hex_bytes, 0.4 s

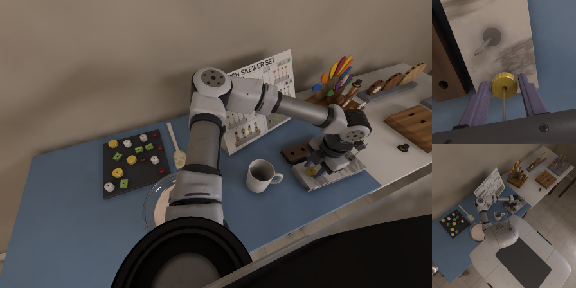R 339 544 310, 0 100 0, 33 0 -94, 39. Base. Head -22 52. Camera 606, 0 79 61, 100 0 0

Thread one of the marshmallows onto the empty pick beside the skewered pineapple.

8008007DA800800800929800800800800800
